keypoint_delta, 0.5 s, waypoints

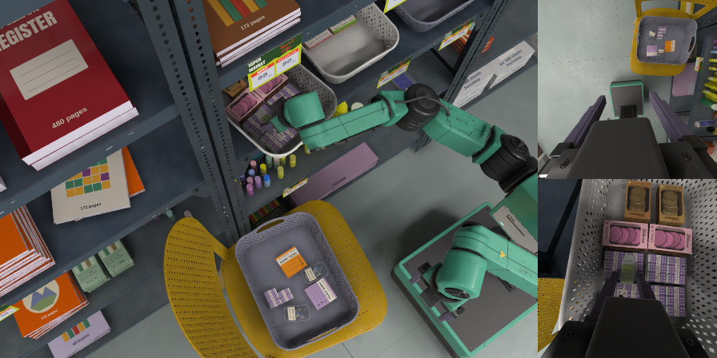R -31 1202 634, -33 88 34, 71 0 71, 35. L 293 1133 185, 0 100 0, -55 0 83, 80. Camera 2200, -3 93 37, 100 3 0

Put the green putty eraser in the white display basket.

R542459476466481468444494472 L500500500500500500500500500
